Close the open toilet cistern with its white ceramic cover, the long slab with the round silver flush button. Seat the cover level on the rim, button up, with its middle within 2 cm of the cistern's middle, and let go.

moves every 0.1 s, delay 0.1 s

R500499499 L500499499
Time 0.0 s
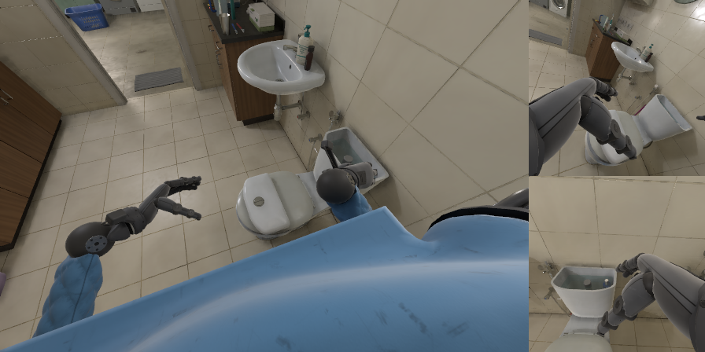C558 R565609326503582557599492507096t517487622i529606624m506607625r482607621e586609246 L454609302586548517525490404096t517513622i529394624m506393625r482393621e412605194 E481558

E494491
E480472
E467454
E465451
E476466
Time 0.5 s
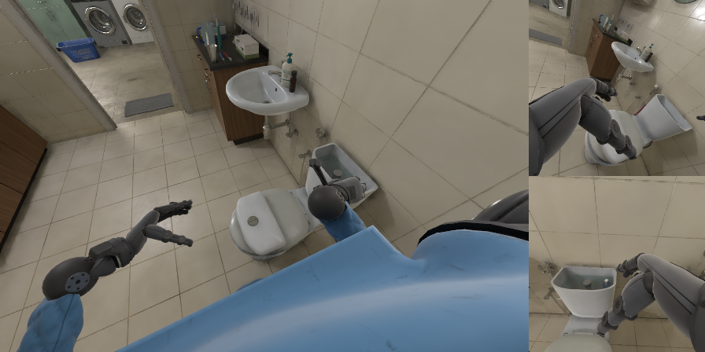C551 R556612328497582557598492516096t517487622i529606624m506607625r482607621e584612251 L448612294584548525534489406096t517513622i529394624m506393625r482393621e415607184 E476551

hold
hold
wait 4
Rt501500500i500501500
Rt524515503i501507497m500505499r500501500
Rt552544495i502522487m500516496r499510496
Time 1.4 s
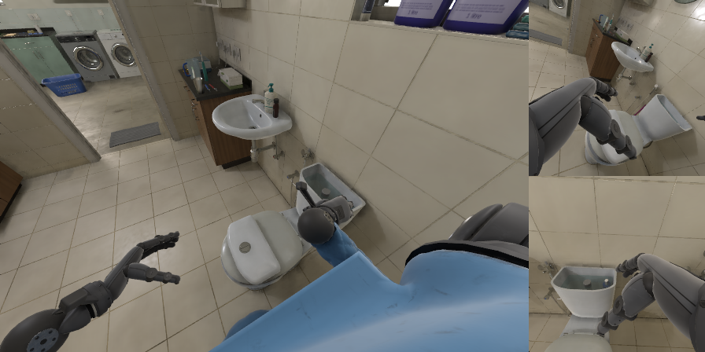C546 R550614330494582557597492523096t517487622i529606623m506607625r482607621e583614255 L444614289582548530540489409096t517513622i529394624m506393625r482393621e418609177 E472546

Rt558573476i504531479m500531489r498520491
Rt530588457i503529477m500533485r497525486
Rt491576457i502516485m500527482r497525482
Rm500514489
Rt488514493i501505495m500505495r500505496
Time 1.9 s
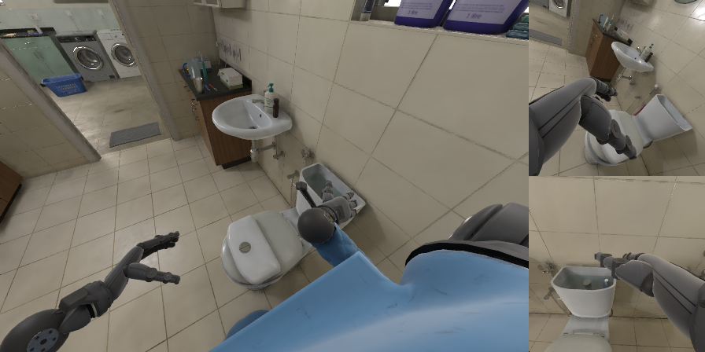C546 R550614330494582557597492523041t579583584i533638603m506645609r479634607e583614255 L444614289582548530540489409096t517513622i529394624m506393625r482393621e418609177 E472546

Rt495503499i499493504m500495504r500497502
Rt501498501i497470511m500474514r502484511
Rt502497502i495450507m500451512r504463512
Rt504496503i496457498m500448503r504455505
Rt503497503i498474492m500463493r504458494
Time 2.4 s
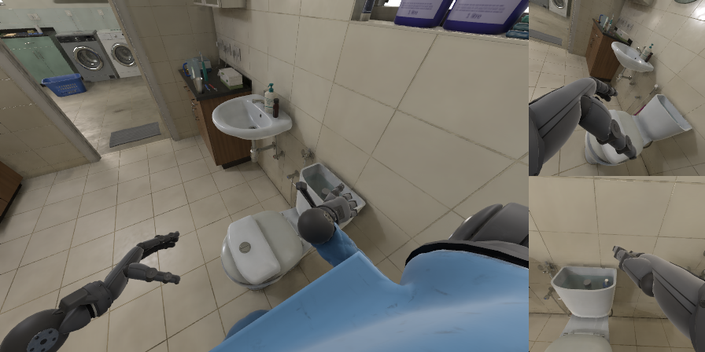C546 R550614330494582557597492523000t564598577i529607613m506623618r480622612e583614255 L444614289582548530540489409096t517513622i529394624m506393625r482393621e418609177 E472546

Rr502477493
Ri500496497m500493496
Rt500499500r500496498
R499499501500499500500t501499500m500499500
R495500505500496498500t500499500e493502497
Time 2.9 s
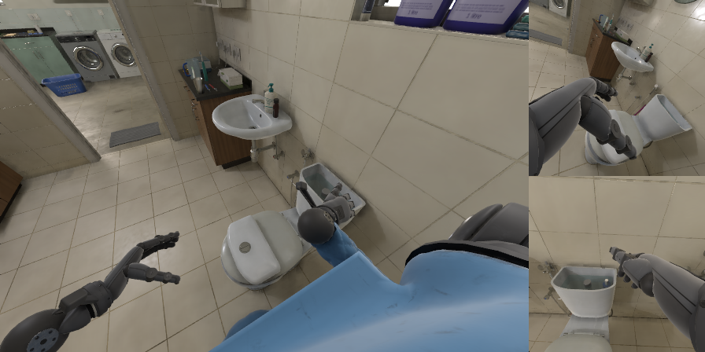C546 R550614330494582557597492523000t567595580i527581605m506585611r484580607e583614255 L444614289582548530540489409096t517513622i529394624m506393625r482393621e418609177 E472546

R489503510500493496500e487504494
R480506517500488494500t499500500e484504498
R470508524501482492500e489503509
R460511529501477490500e492503518
R454514531500473489500e490503520
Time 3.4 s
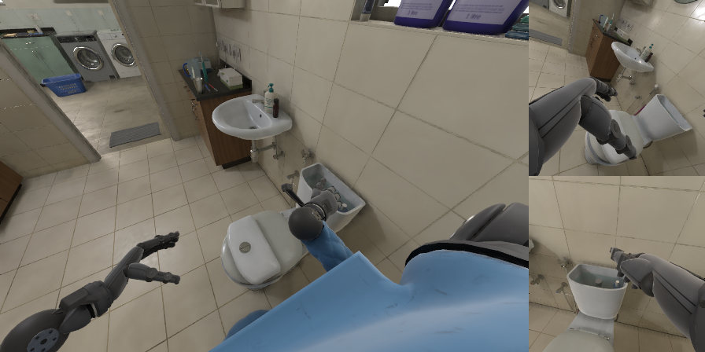C546 R540617338491583556590483540000t567595580i527581604m506585611r484579606e577615256 L444614289582548530540489409096t517513622i529394624m506393625r482393621e419609177 E472546

R450515531500472488500e491501524
R447516528500471488500
R446519525500471488500
R446521521500471488500
R445522518500470488500
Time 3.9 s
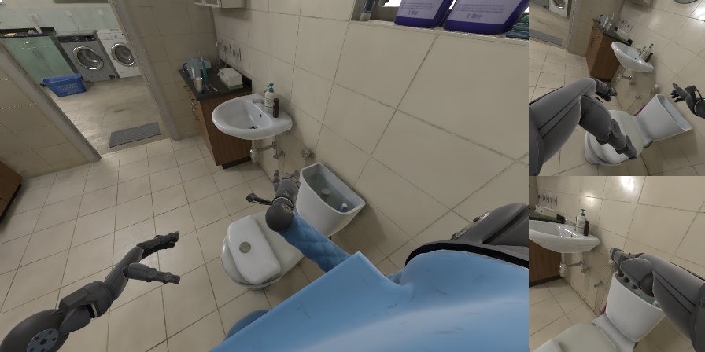C546 R512627354483586548551466579000t567595579i527581604m506585611r484579606e572615270 L444614289582548530540489409096t517513622i529394624m506393625r482393621e419609177 E472546

R445523515500470488500
R446525512500470488500
R449527509500471488500
R454526505500473489500
R460523502500476490500
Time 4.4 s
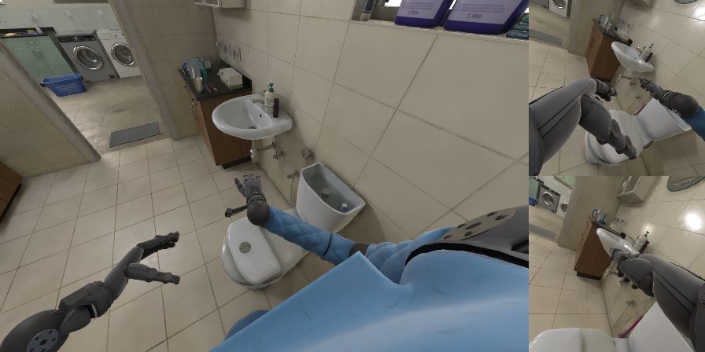C546 R481641361481591538493460592000t567595579i527581604m506585611r484579606e565611288 L444614289582548530540489409096t517513622i529394624m506393625r482393621e419609177 E472546

R469519501500480492500
R477515500500485494500
R485510499500489496500
R492505499500493498500
R498501499
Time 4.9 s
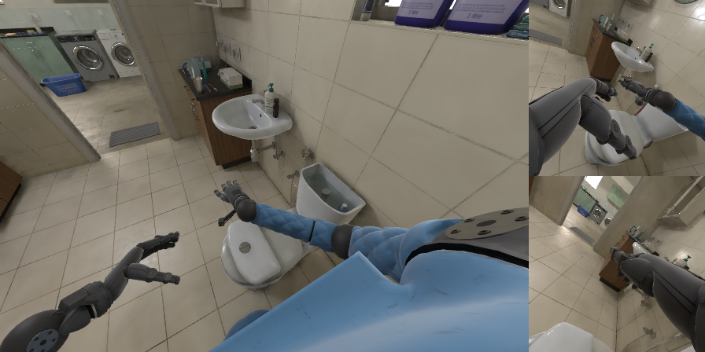C546 R465652361483593532457464583000t567595579i527581604m506585611r484579606e557607297 L444614289582548530540489409096t517513622i529394624m506393625r482393621e419609177 E472546

R500499499
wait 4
R501498499
hold
hold
hold
R500500499 L501500500
R500505499e500504504 L501505500e495504501
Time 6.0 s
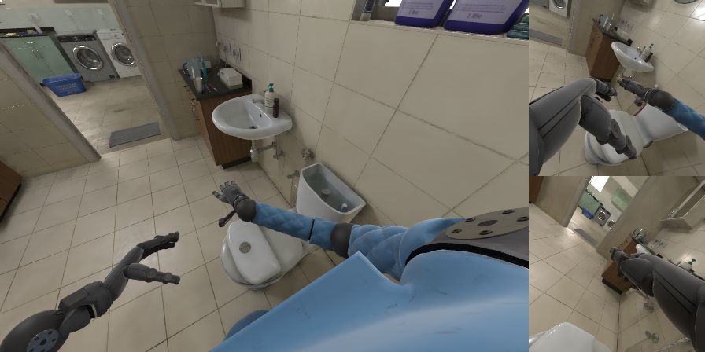C546 R465652361483593531455464582000t567595579i527581604m506585611r484579606e557607298 L444614289582548530540489409096t517513622i529394624m506393625r482393621e419609177 E472546

R501511499e501510506 L501511499e492509500
R501515500e502516506 L500515499e492514500
R500518499e501519505 L500518500e493517500
R501524499e500521505 L501523499e494518500
R501526499e499521504 L501526499e495518499
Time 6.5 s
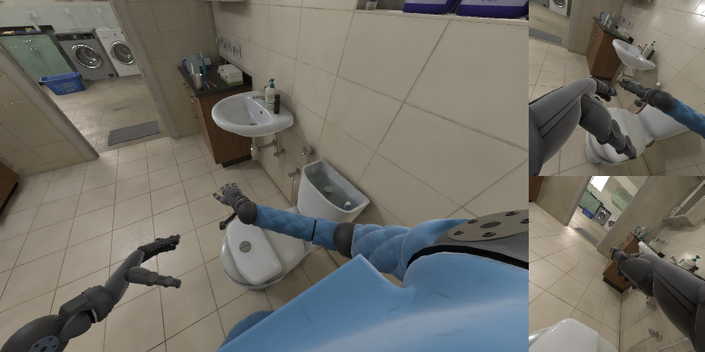C546 R466653359483593531455464582000t567595579i527581604m506585611r484579606e559605298 L445615287582548530540489409096t517513622i529394623m506393625r482393621e417606174 E472546

R501522500500500500500e500521504 L501523499e495518500
R501519500e500521505 L501519499e495518501
R501519499e500521505 L500519500e496518502
R500517499e500521504 L500518500e496518502
R500518499e500521504 L501518499e496518502
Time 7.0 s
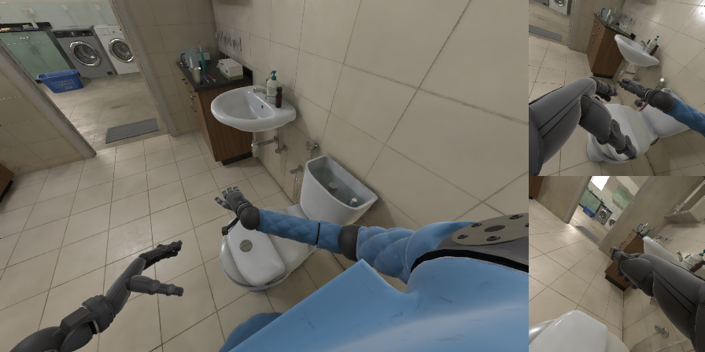C546 R468655355483593531455464582000t567595579i527581604m506585611r484579606e562605296 L447616283582548530540489409096t517513622i529394623m506393625r482393621e417605169 E472546

R500520500e500521505 L501519499499500500500e496518501
R500519499e500521505 L501519499e496518502
R501518499e500521504 L501519500e496518501
R501518500e501521504 L500518499e496517501
R501518500e500521505 L500518499e496517501
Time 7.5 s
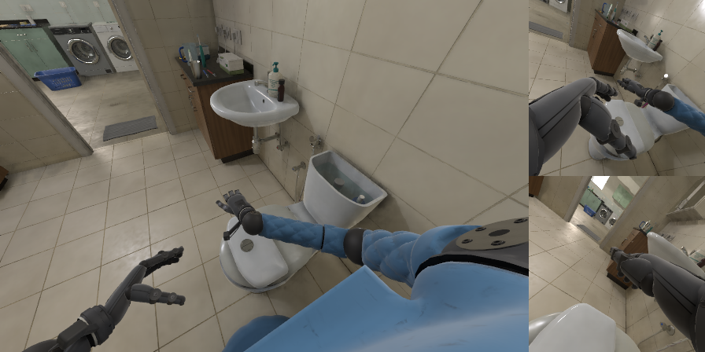C546 R470654350483593531455464582000t567595579i527581604m506585611r484579606e565606294 L450616279582548530540488409096t517513622i529394624m506393625r482393621e417603165 E472546

R501519499e500521505 L500519499e496517501
R500518499e500521504 L501518499e496517501
R500517500e500521505 L501517500e496517501
R501518500e500521505 L501518500e496517501
R501517499e500521505 L501518499e495517501
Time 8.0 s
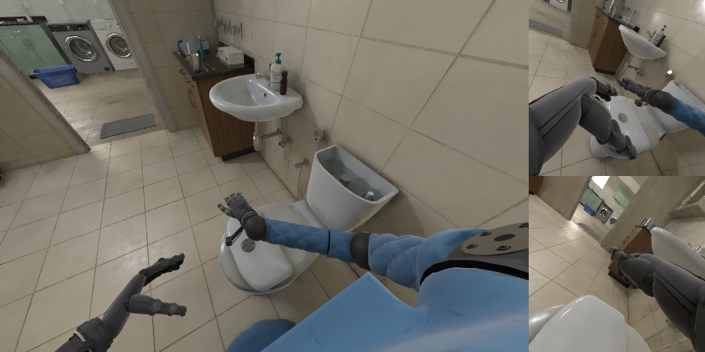C546 R473654346483593531455464582000t567595579i527581604m506585611r484579606e568606291 L452615274582548530540489409096t517513622i529394624m506393625r482393621e417601160 E472546

R500516499e500521506 L501517499e495517501
R500517500e500521506 L500517499501500500500e495517501
R500515500e501521506 L500515499e495517501
R500510500e501519506 L501511499e494516502
R501505500e501511505 L501506499e494509502
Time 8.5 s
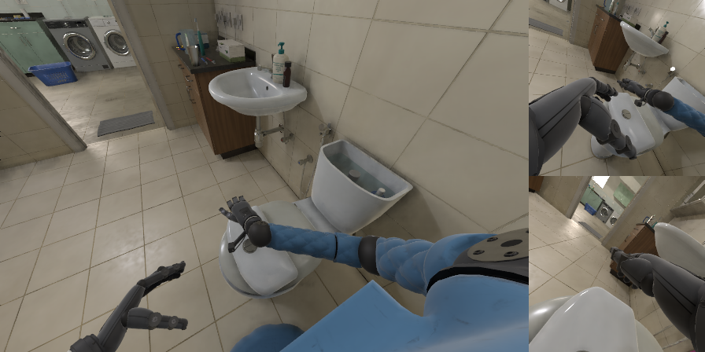C546 R476652340483593531455464582000t567595579i527581604m506585611r484579606e572606289 L455613269582548530540489409096t517513622i529394623m506393625r482393621e418598155 E472546

R501500500 Le496502502
hold
hold
hold
hold
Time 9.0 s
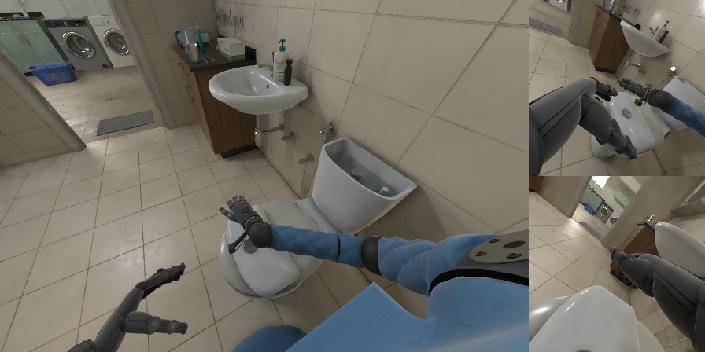C546 R476650340483593531455464582000t567595579i527581604m506585611r484579606e573607289 L456612268582548530540489409096t517513622i529394624m506393625r482393621e417598154 E472546

R499502502
R497505506
R495510512
R493515517
R491520520
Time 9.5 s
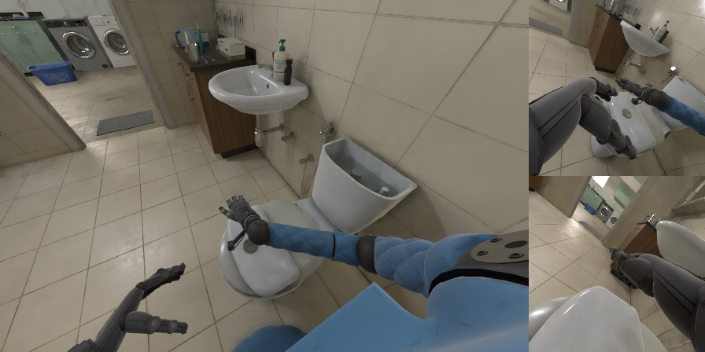C546 R474654344483593531455464582000t567595579i527581604m506585611r484579606e571607290 L456612268582548530540489409096t517513622i529394624m506393625r482393621e417598154 E472546

R490523522
R491525519
R494525513501499500500
R498523505
R501520499
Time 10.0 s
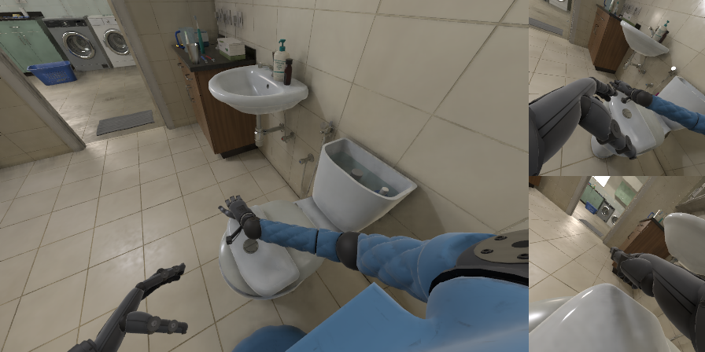C546 R470668353483593531454464581000t567595579i527581604m506585611r484579606e560607291 L456612268582548530540489409096t517513622i529394624m506393625r482393621e417598154 E472546

R503516494
R504510493
R504504494
R503500495
R502499497
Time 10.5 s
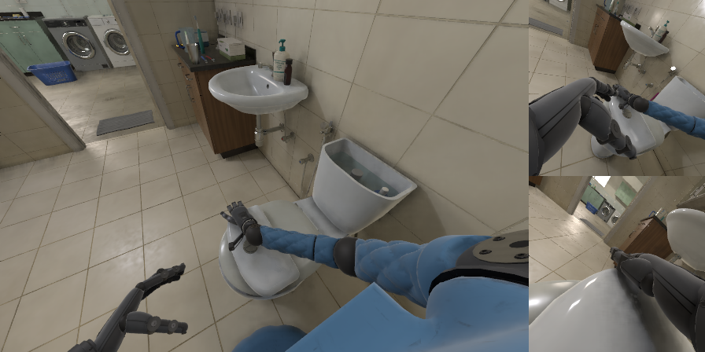C546 R471675351483593532454464581000t567595579i527581604m506585611r484579606e558608288 L456612268582548530540489409096t517513622i529394623m506393625r482393621e417598154 E472546

hold
hold
R501499493500498500500
R500498486500495500500
R497499480500492500500
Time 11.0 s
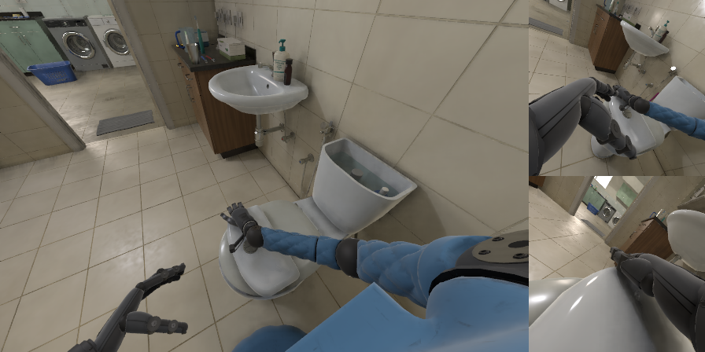C546 R471675349482593531452464580000t567595579i527581605m506585611r484581606e559609288 L456612268582548530540489409096t517513622i529394624m506393625r482393621e417598154 E472546

R494499474500489500500
R494499469500485500500
R494500464500483501500r500496499
R496500462499483501500r500495498
R499500461499482500500i500498500
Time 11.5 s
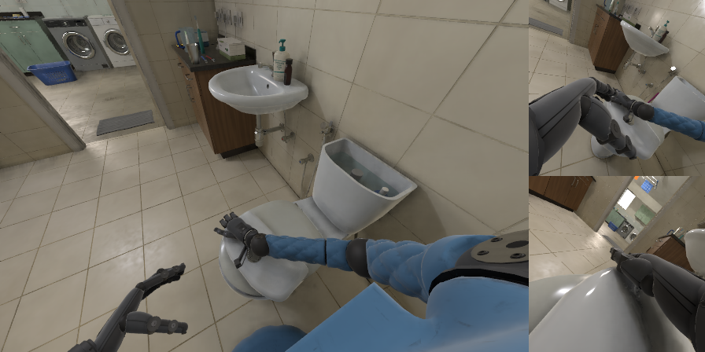C546 R467674333474593526433464565000t567595579i527582605m506585611r484582606e566608288 L456612267582548530540489409096t517513622i529394623m506393625r482393621e417598154 E472546

R502500462500482500500r501494498
R504501461500483500500
R507501462500483500500r501494499
R509500464499482500500
R513501465499482500500i500501500e514488515
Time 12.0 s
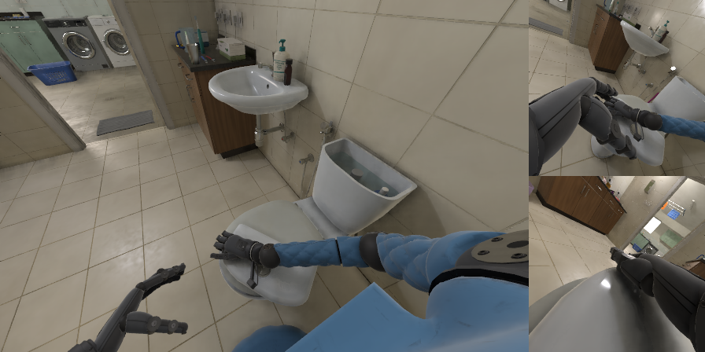C546 R468674313467593516415464539000t567595579i527580605m506585611r484580605e574606291 L456612268582548530540489409096t517513622i529394624m506393625r482393621e417598154 E472546

R514500465499483500500r500495499e512487516
R516501466499483500500e510487515
R516501469500484500500e509489511
R515500475500487500500
R513500480499490500500i500499500r500496500
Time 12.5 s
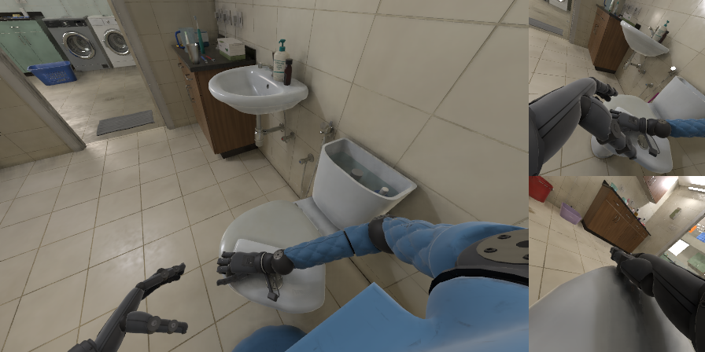C546 R475675296464593505407464510000t567595579i527582605m506585611r484578605e580599299 L456612268582548530540489409096t517513622i529394624m506393625r482393621e417598154 E472546

R510500487499493500500
R507499491499495500500
R505499495r500498500
R503500498
hold
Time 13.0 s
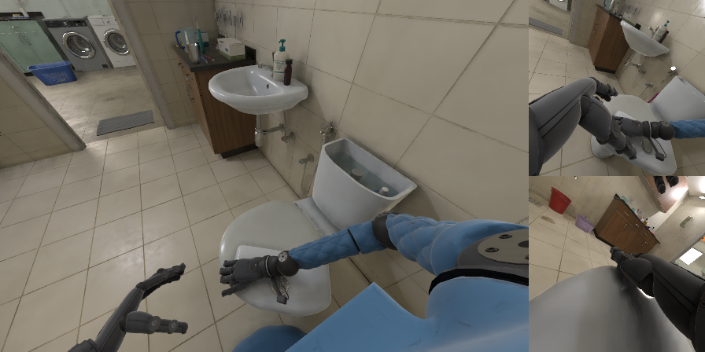C546 R478675291464593501407464501000t567595579i527581605m506585611r484577605e583597301 L456612268582548530540489409096t517513622i529394624m506393625r482393621e417598154 E472546

Ri500499499r500499500
R502499499
R499496500
R496491500i500498500r500499500
R493482501
R492475501500501500500i500500501r500502500
R501468497496505499500i500501500e498477525
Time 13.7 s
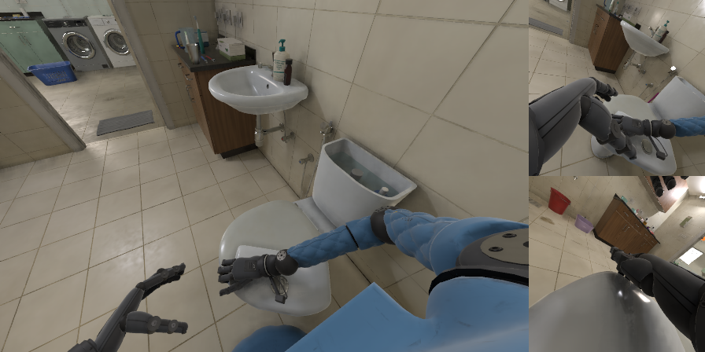C546 R477671291464593501407464502000t567595579i527580604m506585611r484577606e581595304 L456612268582548530540489409096t517513622i529394624m506393625r482393621e417598154 E472546

R512464491492511499500e509476520
R522468487487518499500e523487503
R528476484483523499500
R531484484482527501500
R531490485481529503500
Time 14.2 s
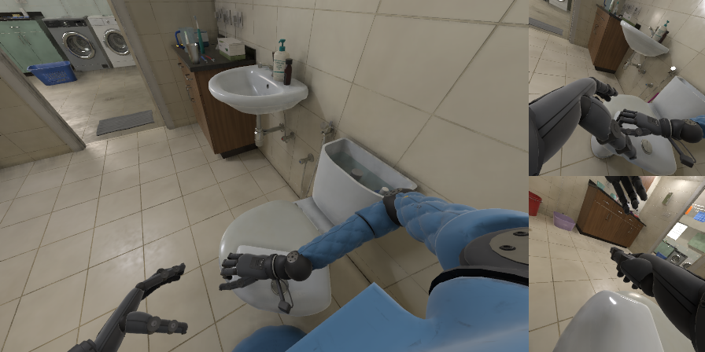C546 R485654285465593492411469532000t567595579i527581604m506585611r484579606e590586309 L456612267582548530540489409096t517513622i529394624m506393625r482393621e417598154 E472546

R532494486481529505500
R532495488482529506500
R532495489483528508500
R532495490484528510500
R532494492484528512500
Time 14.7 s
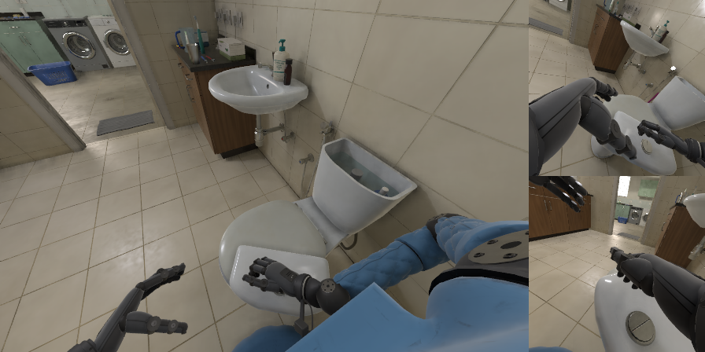C546 R502650279449584483446484583000t567595580i527581604m506585611r484579606e609588292 L456612268582548530540489409096t517513622i529394623m506393625r482393621e417598154 E472546

R533494493484528514500
R533493494485527517500
R534492495486526518500
R534492495486525520500
R534492495485524522500
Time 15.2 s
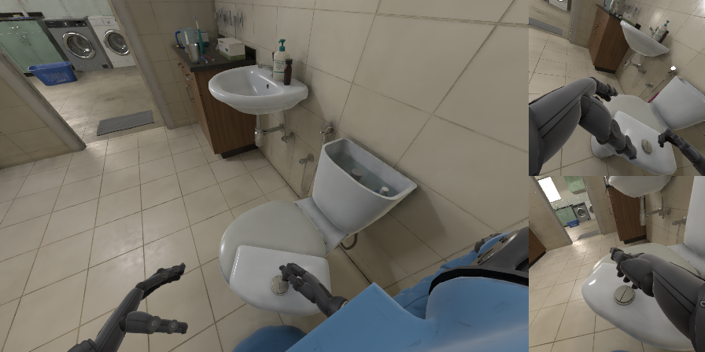C546 R519646276422562495497505600000t567595580i527581604m506585611r484579606e622583278 L456612268582548530540489409096t517513622i529394623m506393625r482393621e417598154 E472546

R534492496485522524500
R534491495486520525500
R534491494486518526500
R533492494485517527500
R532493494484515528500
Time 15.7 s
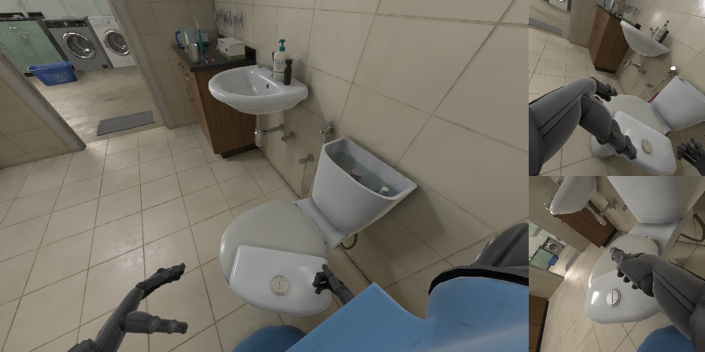C546 R538640275404523518526538589000t567595580i527581604m506585611r484579606e628576272 L456612268582548530540489409096t517513622i529394624m506393625r482393621e417598154 E472546

R531494494484513529500
R529495494483511529500
R528497493482508529500
R527502493481506529500
R525509493480505529500
